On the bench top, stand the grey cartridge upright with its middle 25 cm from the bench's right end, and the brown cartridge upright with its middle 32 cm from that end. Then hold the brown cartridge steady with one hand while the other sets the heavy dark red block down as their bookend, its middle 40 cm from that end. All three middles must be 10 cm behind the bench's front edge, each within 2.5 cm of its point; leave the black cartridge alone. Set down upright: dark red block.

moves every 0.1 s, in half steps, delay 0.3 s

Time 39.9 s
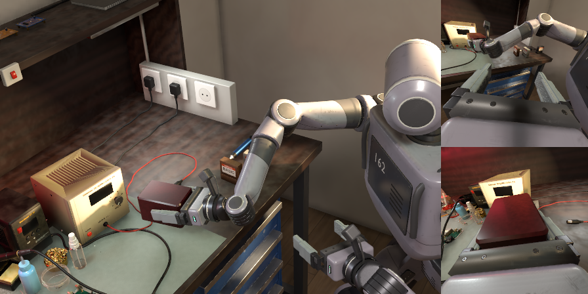C533 R443723532409514538539500592085e524692572 L534708480456515589590505543094e612739402

R500476500e499472498 L500478500e506472504
hold
R502498499
hold
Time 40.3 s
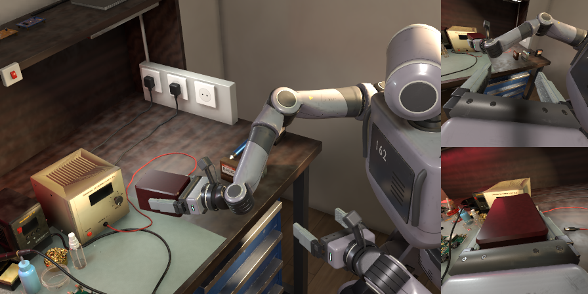C533 R443714532409514539539500592085e524683572 L534700480456515589590505544094e612730402

hold
hold
R504498503498500496500
R507500505497500493500
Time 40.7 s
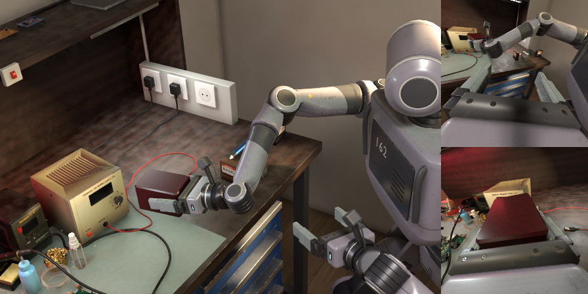C533 R443715532409514538539500592085e524682572 L534700480456515589590505544094e613729403

R512504510495500485500
R517510512491500478500
R522514514489498472500
R526516516489498468500
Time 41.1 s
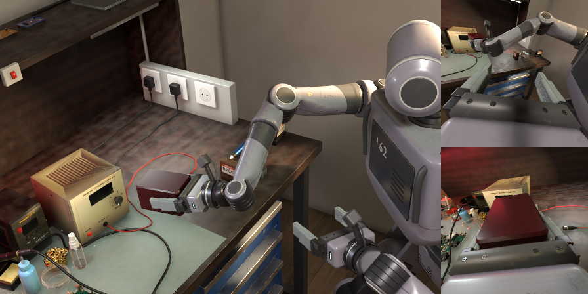C533 R444715533409519538539500592085e523681573 L534700480456515589590505544094e613729403

R526516516488500466500
R526516516487500464500
R528514516488498466500
R528512517488498466500
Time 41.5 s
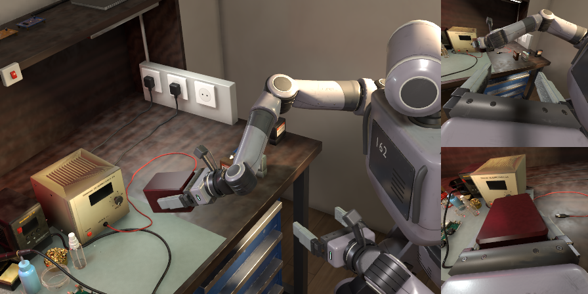C533 R449719536416542535538499593085e522678581 L534700480456515589590505544094e613729403

R528514516488500466500
R528514516486500467500
R530514516486498467500
R530512516488498466500
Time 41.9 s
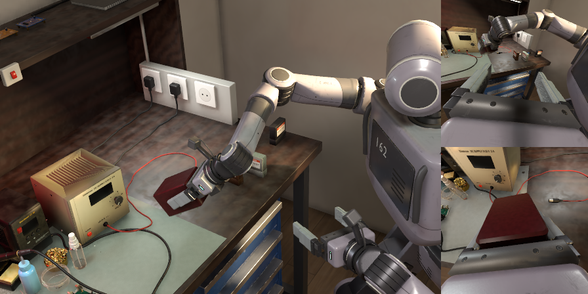C533 R454723540431566528537498593085e522676589 L534700480456515589590505544094e613729403

R529512515488500466500
R529512515488500466500
R530510516488498466500
R530510516488498466500
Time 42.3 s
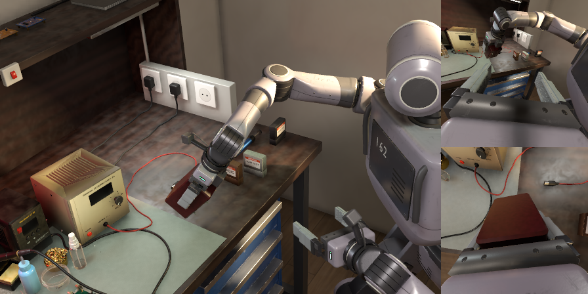C533 R461727544450584520535499594085e522677596 L534700480456515589590505544094e613729403

R530510516488500466500
R531510514488500466500
R528510513487500464500
R525512510488498466500
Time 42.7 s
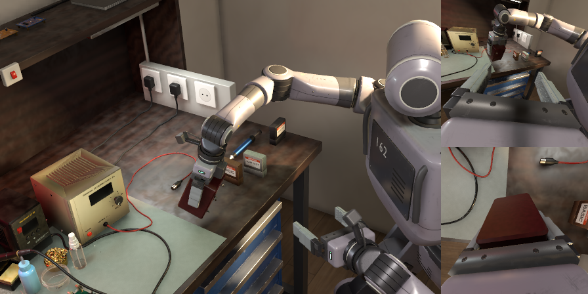C533 R467730547474596511534499594085e522680601 L534700480456515589590505544094e613729403

R519512506488498470500
R515510504490500476500
R510506502493500481500
R506506499497498488500
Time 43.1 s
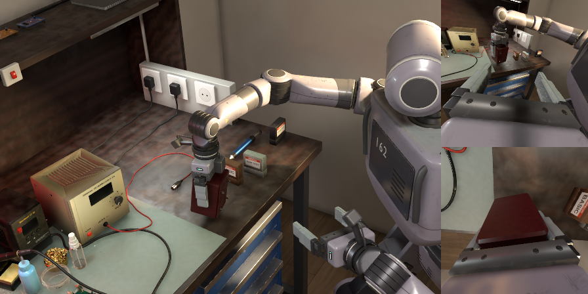C533 R473734550500600501533499594085e522684602 L534700480456515589590505544094e613729403

R502502499497500495500
hold
R500494500500500500500
hold
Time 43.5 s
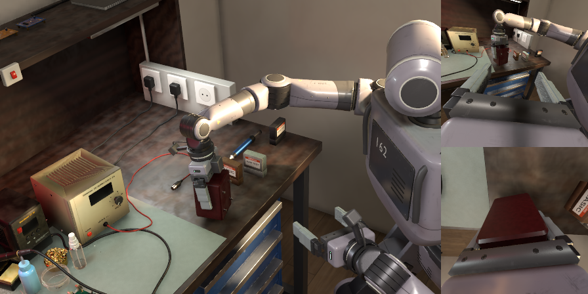C533 R475736550512599496532500595085e521687601 L534700480456515589590505544094e613729403

R500496500
R501500502
R501506502
R500508500
R500508500
R500508500
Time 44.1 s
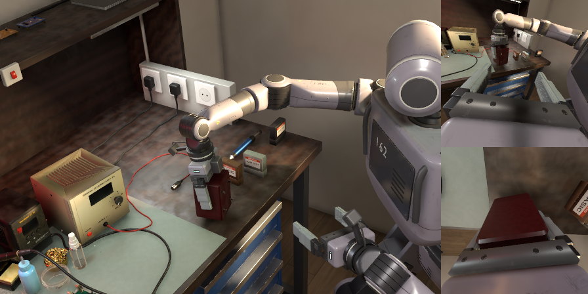C533 R475736550513599495533500595085e521687601 L534700480456515589590505544094e613729403

R500508500
R500496500
hold
hold
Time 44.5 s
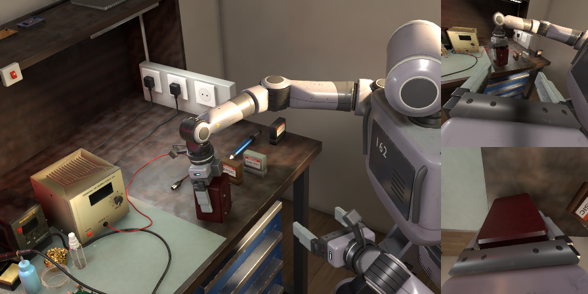C533 R474739550513599495533500595086e521688601 L534700480456515589590505544094e613729403

hold
hold
hold
R502496499500500500510
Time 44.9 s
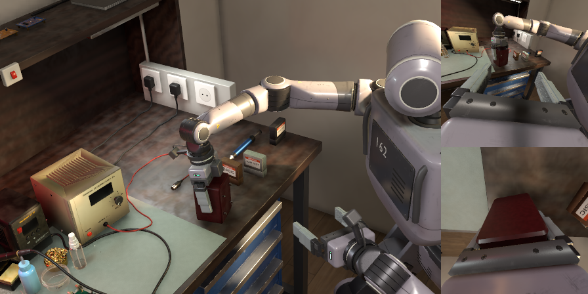C533 R474739550513599496533500595085e521688601 L534700480456515589590505544094e613729403

R502500499
hold
hold
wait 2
R498500501502500504500
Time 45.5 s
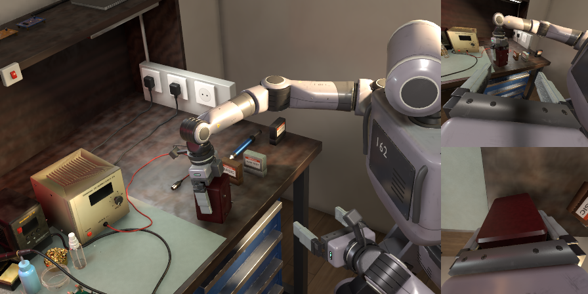C533 R475739550513599496533500595094e521688601 L534700480456515589590505544094e613729403

R498500501503500512500
R496498502506500522500
R496498502509500527500
R496496502510500531500
R496494502511500532500
R496492502512500534500
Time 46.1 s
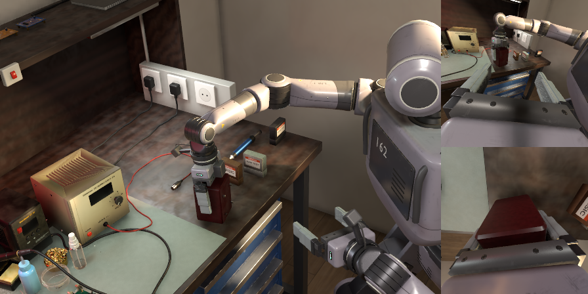C533 R474739550504600498533500595094e522687604 L534700480456515589590505544094e613729403

R498492501512500534500
R500494500512500534500
R498496501511500532500
R498496501511500532500
